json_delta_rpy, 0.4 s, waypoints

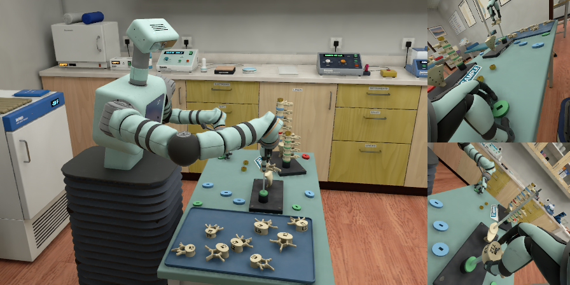R 553 -85 156, -5 0 -100, 8 100 0, 21, tips 12 16 104, 12 61 105, 5 37 53. L 317 295 -1, -19 -32 -93, -86 51 0, 25, tips 13 -13 90, 14 -65 91, 5 -37 62. Base. Camera 665 -1331 724, -21 91 -36, 97 22 -1

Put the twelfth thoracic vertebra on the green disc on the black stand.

{"right": {"position": {"x": 0.5, "y": -0.6, "z": -30.7}, "rotation": {"roll": 0.3, "pitch": 8.1, "yaw": 0.1}, "grip": 0.07, "thumb": {"thumb_x": 1.2, "thumb_y": 18.5, "thumb_z": -4.0}, "index": {"index_x": 2.5, "index_y": -17.6, "index_z": -4.1}, "middle": {"middle_x": 0.0, "middle_y": 0.1, "middle_z": 0.0}}, "left": {"position": {"x": 0.1, "y": 0.1, "z": -0.2}, "thumb": {"thumb_x": -0.2, "thumb_y": 0.2, "thumb_z": 0.1}, "index": {"index_x": 0.0, "index_y": -0.1, "index_z": 0.0}, "middle": {"middle_x": 0.0, "middle_y": -0.2, "middle_z": -0.1}}, "base": {"forward": -0.1, "left": -0.2, "turn_left": 0.0}}
